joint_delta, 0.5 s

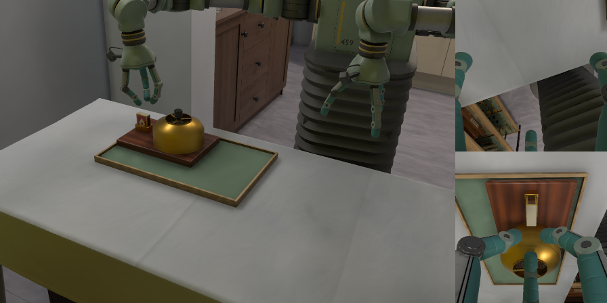R joints 95 73 -91 79 -116 111 9, 464 -520 884, 3 18 -98, -78 62 9, 27, tips 0 -21 147, 19 10 147, -19 10 146. L joints 103 19 -92 103 -113 109 -41, 451 34 931, 0 0 -100, 0 -100 0, 142, tips 0 82 147, 71 -41 147, -71 -41 147. Torso joints 264. Base. Camera 1531 49 1408, -83 -26 -49, -32 95 4

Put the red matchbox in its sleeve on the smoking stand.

R572526509593464596529562t500469500i527516500m473516500 L500500500501500500501500 B500500500
